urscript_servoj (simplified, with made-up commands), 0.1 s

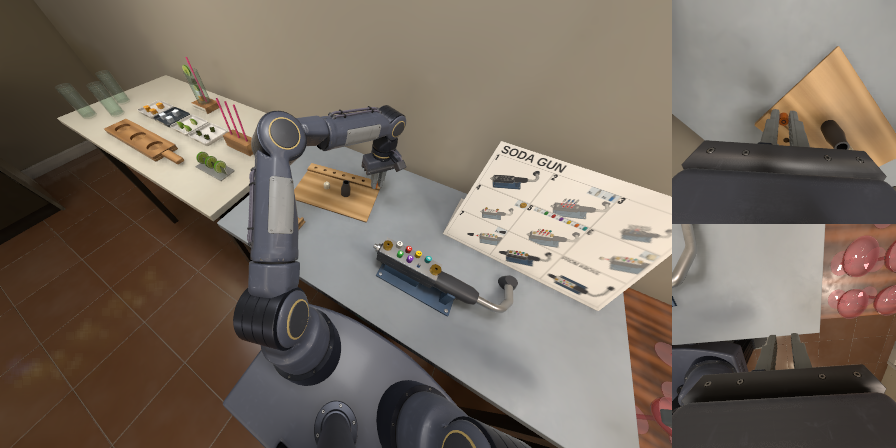R joints -11 -15 -33 108 -28 79 -17, 267 -420 182, 0 0 -100, -1 -100 0, 20. L joints 17 49 38 68 -48 79 -105, 586 224 69, 0 0 -100, -78 62 0, 13. Torso joints 496. Base. Head 33 54. Camera 34 39 620, 49 31 -81, 54 -84 0
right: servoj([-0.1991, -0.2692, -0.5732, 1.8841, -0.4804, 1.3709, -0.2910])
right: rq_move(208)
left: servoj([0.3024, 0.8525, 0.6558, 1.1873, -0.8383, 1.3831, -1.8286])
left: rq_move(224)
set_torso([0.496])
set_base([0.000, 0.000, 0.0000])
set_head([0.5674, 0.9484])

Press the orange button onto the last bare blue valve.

left: servoj([0.2719, 0.7730, 0.6863, 1.2337, -0.8012, 1.4381, -1.8331])
left: rq_move(254)
set_base([0.000, 0.000, -0.0003])
